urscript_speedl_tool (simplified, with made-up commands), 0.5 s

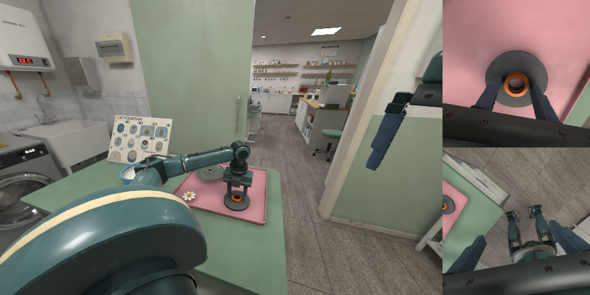R 241 96 123, 0 100 0, 59 0 -81, 110. L 66 439 479, -1 100 -1, 95 0 -31, 52. Base. Head 54 24. Camera 473, 0 41 91, 100 0 0

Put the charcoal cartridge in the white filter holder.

right: speedl(in_tool([0.000, 0.000, 0.000, 0.00, 0.00, 0.00]), a=5)
right: rq_move(0)
left: speedl(in_tool([0.000, -0.001, 0.010, 0.00, 0.00, 0.00]), a=5)
left: rq_move(172)
set_base([0.000, 0.000, 0.000])
set_head([0.00, 0.00])
